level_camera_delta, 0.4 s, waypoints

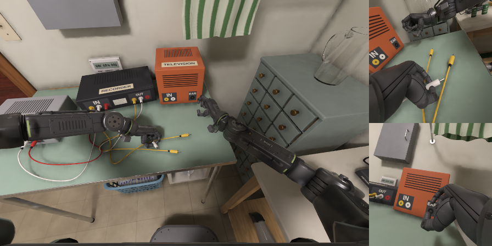R 58 452 474, -66 56 50, 0 -67 74, 13, tips 14 21 90, 14 58 91, 5 37 62, -8 34 55, -18 33 50. L -125 529 321, 24 93 -29, -77 0 -64, 1, tips 15 -28 90, 15 -47 92, 5 -37 55, -8 -34 49, -18 -34 44. Base. Head 0 50. Camera 529, 0 77 64, 100 0 0

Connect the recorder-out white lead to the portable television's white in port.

R500501506500500500501t500500500i500500500m500500500r500500499l500500499 L509473520496485502499t502485492i503514491m500500498r500499499l500500500 B500500500 E500500
